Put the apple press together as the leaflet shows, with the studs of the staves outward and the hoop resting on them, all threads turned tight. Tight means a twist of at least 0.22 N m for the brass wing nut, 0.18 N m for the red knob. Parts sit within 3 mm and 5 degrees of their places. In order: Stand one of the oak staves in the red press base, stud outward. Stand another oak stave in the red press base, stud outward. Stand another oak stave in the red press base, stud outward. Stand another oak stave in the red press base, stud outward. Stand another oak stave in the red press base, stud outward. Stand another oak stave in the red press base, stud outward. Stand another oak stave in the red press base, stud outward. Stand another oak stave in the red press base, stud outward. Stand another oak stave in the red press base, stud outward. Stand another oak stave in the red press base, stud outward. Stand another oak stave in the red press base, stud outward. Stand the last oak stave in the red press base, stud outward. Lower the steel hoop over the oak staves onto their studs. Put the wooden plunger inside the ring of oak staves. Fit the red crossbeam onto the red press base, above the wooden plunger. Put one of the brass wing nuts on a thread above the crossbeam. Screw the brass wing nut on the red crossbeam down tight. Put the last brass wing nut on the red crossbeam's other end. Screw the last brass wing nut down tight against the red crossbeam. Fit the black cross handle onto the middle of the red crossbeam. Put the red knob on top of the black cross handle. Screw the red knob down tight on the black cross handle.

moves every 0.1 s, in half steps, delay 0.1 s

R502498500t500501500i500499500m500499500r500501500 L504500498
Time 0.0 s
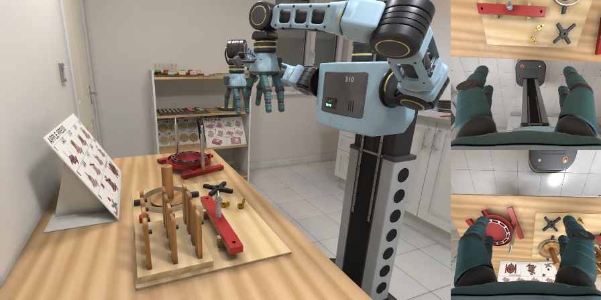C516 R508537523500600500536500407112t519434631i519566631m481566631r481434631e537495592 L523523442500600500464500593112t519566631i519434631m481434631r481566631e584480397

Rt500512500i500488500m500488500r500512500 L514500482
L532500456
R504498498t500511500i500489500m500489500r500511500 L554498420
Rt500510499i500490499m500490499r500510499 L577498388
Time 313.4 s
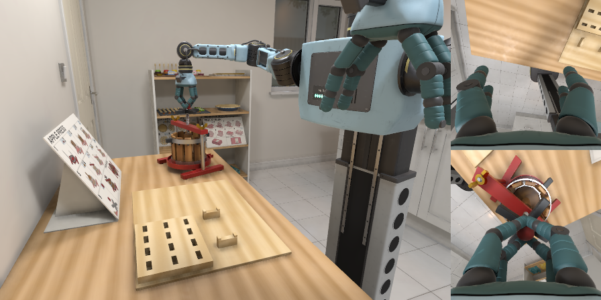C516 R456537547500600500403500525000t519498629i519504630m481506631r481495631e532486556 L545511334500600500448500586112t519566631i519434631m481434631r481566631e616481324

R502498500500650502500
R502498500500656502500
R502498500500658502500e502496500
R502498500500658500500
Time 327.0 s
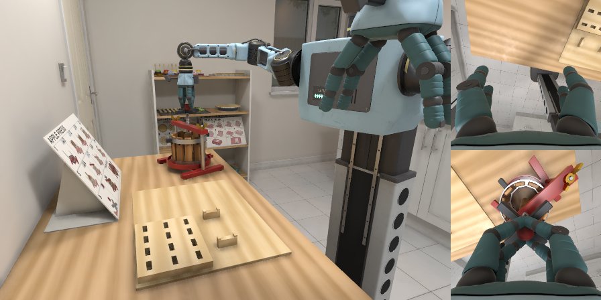C516 R456538548500600500518500598000t519496629i519503629m481504629r481495629e532484556 L545511334500600500448500586112t519566631i519434631m481434631r481566631e616481324

R502494498500654500500
R502494500498654500500
R502494500498654502500t499509496e498494498
R502494500500654502500
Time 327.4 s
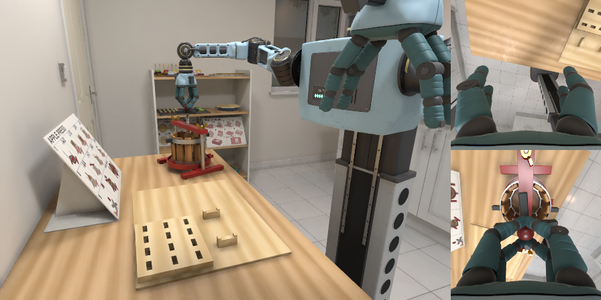C516 R456538547500600500585500553000t519496629i519503629m481504629r481496629e532483555 L545511334500600500448500586112t519566631i519434631m481434631r481566631e616481324

R502494500500652502500i500485492
R502496500500652500500i500484491r500515492
R502496500498652500500m500484492
R502496500498654500500t499509495e495492497
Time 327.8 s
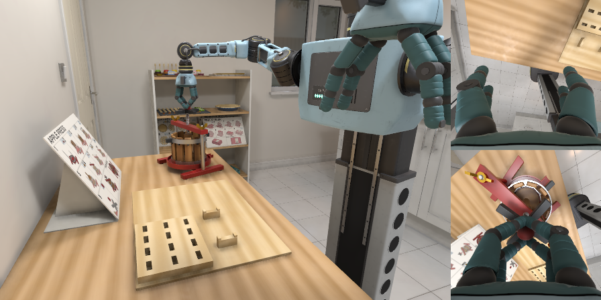C516 R456538547500600501596500473000t519497630i519503630m481504629r481497629e532481555 L545511334500600500448500586112t519566631i519434631m481434631r481566631e616481324

R502494500498654500500
R502496500498654500500
R502496500500654500500m500484491
R502496500500654500500e497486494
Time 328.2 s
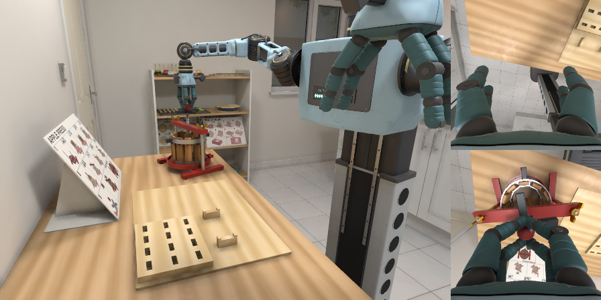C516 R456538547500600500545500410000t519496629i519503630m481504630r481497629e532479554 L545511334500600500448500586112t519566631i519434631m481434631r481566631e616481324

R502496500500652500500
R502496502500652502500e499490496
R502496502500652502500
R502496502500654502500
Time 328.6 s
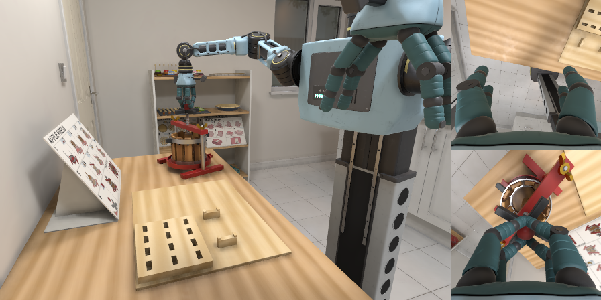C516 R456538547500600500464500407000t519496629i519503630m481504630r481496629e532477553 L545511334500600500448500586112t519566631i519434631m481434631r481566631e616481324

R502496502498646500500
R502496502498608500500t499505498i500491495m500491495r500509495
Rt499495500i500503499m500503499r500497499
Rt499489501i500511501m500511501r500489501
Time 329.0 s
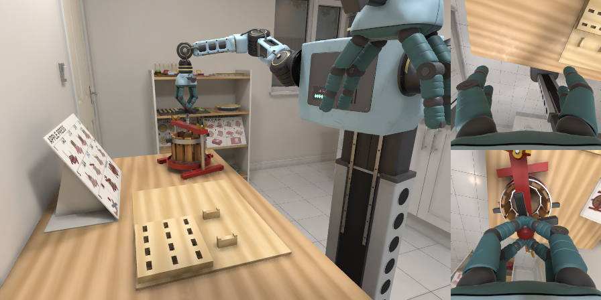C516 R456538547500600500411500453000t519496630i519503630m481504630r481496629e532474552 L545511334500600500448500586112t519566631i519434631m481434631r481566631e616481324

Rt499488502i500513502m500512502r500488502
Rt499489502i500514502m500513502r500488502
Rt500495501i500511501m500507501
Rt500499500i500503500m500502500r500498500
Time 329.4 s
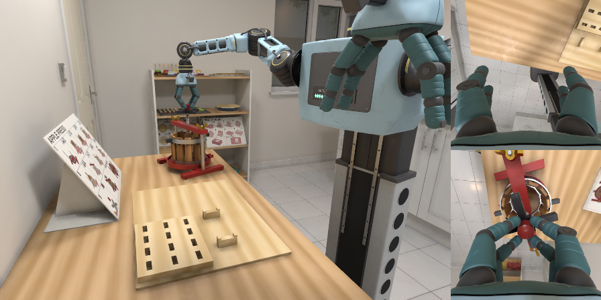C516 R456537548500600500409500460016t518483631i519516631m481516631r481484631e532474552 L545511334500600500448500586112t519566631i519434631m481434631r481566631e616481324

Rt500502500i500499500m500499500r500501500
Ri500497500
Rt500501500
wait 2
R502498498502454500500
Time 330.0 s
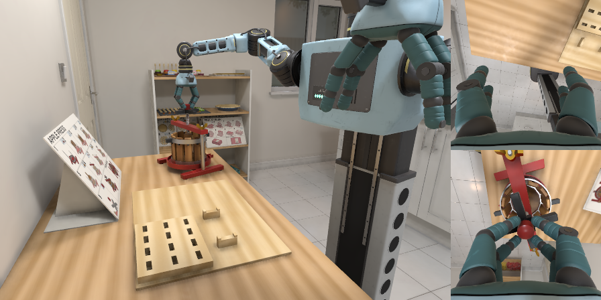C516 R456537548500600500409500459016t518484631i519516631m481516631r481484631e532474552 L545511334500600500448500586112t519566631i519434631m481434631r481566631e616481324

R502498498502408500500e499516506
R504498497500370500500
R504498499500356500500
R504498499500350500500
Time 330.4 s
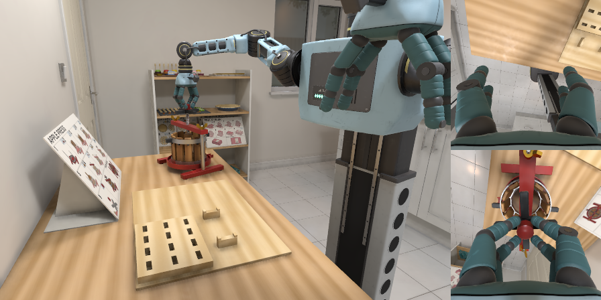C516 R456537547500600500423500436015t518484631i519516631m481516631r481484631e532475553 L545511334500600500448500586112t519566631i519434631m481434631r481566631e616481324

R502498500502348500500
R502498500502348500500e499520506
R502498500502348500500
R502498500500348500500
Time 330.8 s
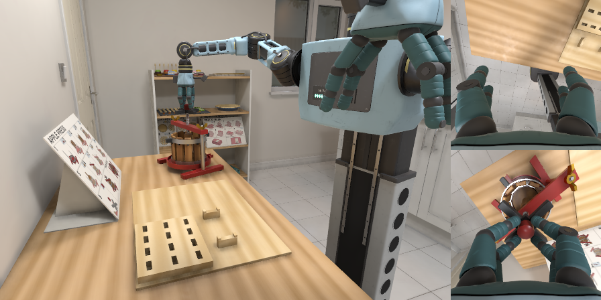C516 R456537547500600500493500400015t518484631i519516631m481516631r481484631e532478554 L545511334500600500448500586112t519566631i519434631m481434631r481566631e616481324

R504498499500346500500
R504498499500346500500
R504498499502346500500e499514504
R502498500502348500500
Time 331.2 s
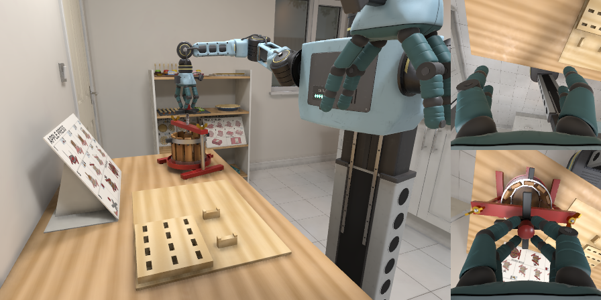C516 R456537547500600500576500435015t518484631i519516631m481516631r481484631e532480554 L545511334500600500448500586112t519566631i519434631m481434631r481566631e616481324

R502498500500348500500
R502498500500348500500
R502498500500348500500
R504500499500346500500e501514504
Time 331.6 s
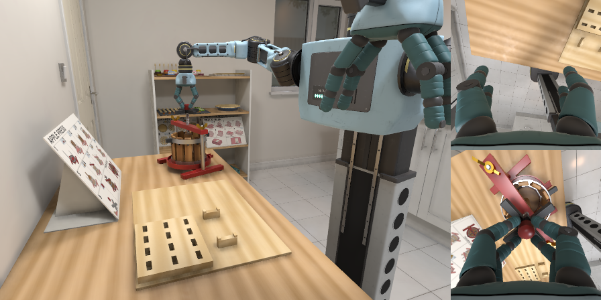C516 R456537547500600500599500513015t518484631i519516631m481516631r481484631e532482555 L545511334500600500448500586112t519566631i519434631m481434631r481566631e616481324

R504500499500346500500
R504498499500346500500
R502498502500348500500
R502498500500348500500
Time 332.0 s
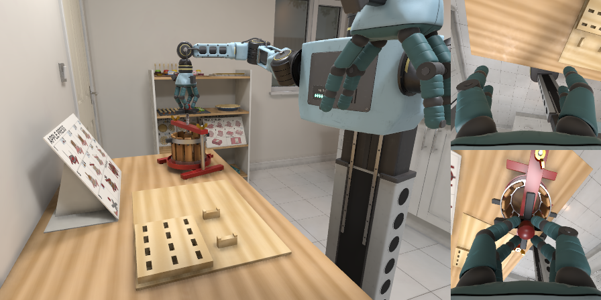C516 R456537547500600500557500582015t518484631i519516631m481516631r481484631e532483555 L545511334500600500448500586112t519566631i519434631m481434631r481566631e616481324

R502498500500348500500e500512502
R502498500500346500500
R502498500500346500500
R502498500500346500500
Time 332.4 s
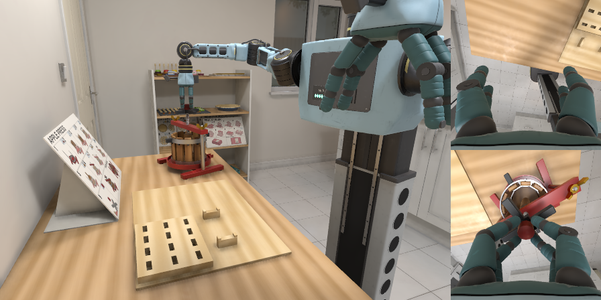C516 R456537547500600500478500598015t518484631i519516631m481516631r481484631e532485556 L545511334500600500448500586112t519566631i519434631m481434631r481566631e616481324

R504498499500356500500t500505500i500495500m500495500r500505500
R504498499500396500500
R504498501500448500500t500505500i500495500m500494500r500505500
R502500502500522500500t500506500i500495500m500494500r500505500e502506502
